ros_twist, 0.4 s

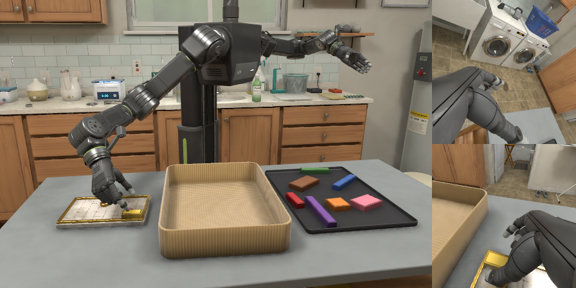R 170 -715 865, 46 37 -80, 54 -84 -8, 40, tips 11 2 104, 13 72 105, 5 37 62, -8 34 55, -18 33 50. L 510 194 1155, 41 -85 -33, -78 -52 36, 81, tips 13 10 103, 18 -89 104, 3 -89 105, -11 -90 102, -24 -88 86. Base. Camera 728 -1222 1221, -50 82 -29, 85 52 -1

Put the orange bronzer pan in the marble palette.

right_twist: {linear: {x: 0.168, y: 0.136, z: 0.084}, angular: {x: -0.03, y: -0.01, z: 0.05}}
right_gripper: {position: 0.038}
right_thumb: {thumb_x: 0.002, thumb_y: 0.005, thumb_z: 0.001}
right_index: {index_x: 0.000, index_y: 0.000, index_z: 0.000}
right_middle: {middle_x: 0.000, middle_y: 0.000, middle_z: 0.000}
right_ring: {ring_x: 0.000, ring_y: 0.000, ring_z: 0.000}
right_little: {little_x: 0.000, little_y: 0.000, little_z: 0.000}
left_twist: {linear: {x: -0.001, y: 0.001, z: 0.000}, angular: {x: 0.00, y: 0.00, z: 0.00}}
left_gripper: {position: 0.081}
left_thumb: {thumb_x: 0.000, thumb_y: 0.000, thumb_z: 0.000}
left_index: {index_x: 0.000, index_y: 0.000, index_z: 0.000}
left_middle: {middle_x: 0.000, middle_y: 0.000, middle_z: 0.000}
left_ring: {ring_x: 0.000, ring_y: 0.000, ring_z: 0.000}
left_little: {little_x: 0.000, little_y: 0.000, little_z: 0.000}
cmd_vel: {linear: {x: 0.000, y: 0.000}, angular: {z: 0.000}}
